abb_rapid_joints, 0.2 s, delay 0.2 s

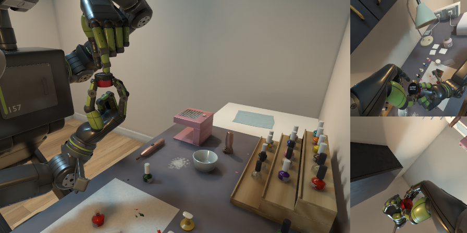R joints 68 31 -94 106 -104 -63 -13, 446 -1 306, 1 0 100, 42 91 0, 24, tips 16 26 124, 24 64 125, 6 66 125, -10 43 55, -22 42 50. L joints 132 22 -92 92 103 -78 47, 446 -3 346, -1 3 -100, -90 44 3, 25, tips 15 -19 124, 15 -74 125, 6 -44 74, -10 -40 66, -22 -39 59. Torso joints 264. Camera 803 -304 417, -48 79 -38, 85 52 2
T_ROB_R: MoveAbsJ [68.2,30.9,-93.6,105.5,-103.5,-62.7,-13.2], vmax, fine, tool0;
T_ROB_R: g_MoveTo 24.2;
T_ROB_R: Set_thumb [15.8,25.9,124.2];
T_ROB_R: Set_index [24.3,64.5,124.9];
T_ROB_R: Set_middle [6.3,65.8,125.2];
T_ROB_R: Set_ring [-10.4,43.3,55.2];
T_ROB_R: Set_little [-22.4,41.7,50.3];
T_ROB_L: MoveAbsJ [132.4,21.9,-92.5,92.1,103.3,-77.8,47.2], vmax, fine, tool0;
T_ROB_L: g_MoveTo 25.2;
T_ROB_L: Set_thumb [15.1,-18.9,123.9];
T_ROB_L: Set_index [15.4,-74.4,125.3];
T_ROB_L: Set_middle [6.0,-43.8,73.7];
T_ROB_L: Set_ring [-9.7,-40.0,65.7];
T_ROB_L: Set_little [-21.5,-39.3,59.1];
Set_torso [264.4];

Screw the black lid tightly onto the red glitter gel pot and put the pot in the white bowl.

T_ROB_R: g_MoveTo 8.8;
T_ROB_R: Set_thumb [21.2,65.0,107.0];
T_ROB_R: Set_index [21.0,44.8,117.1];
T_ROB_R: Set_middle [5.4,46.0,115.5];
T_ROB_R: Set_ring [-10.8,42.8,55.6];
T_ROB_R: Set_little [-21.8,41.6,50.8];
T_ROB_L: MoveAbsJ [132.1,21.7,-92.8,92.8,102.9,-77.6,47.6], vmax, fine, tool0;
T_ROB_L: g_MoveTo 28.6;
T_ROB_L: Set_thumb [15.2,-16.5,123.8];
T_ROB_L: Set_index [15.5,-77.4,125.1];
T_ROB_L: Set_middle [6.0,-44.0,73.9];
T_ROB_L: Set_ring [-10.0,-40.0,66.7];
T_ROB_L: Set_little [-21.3,-39.3,59.1];
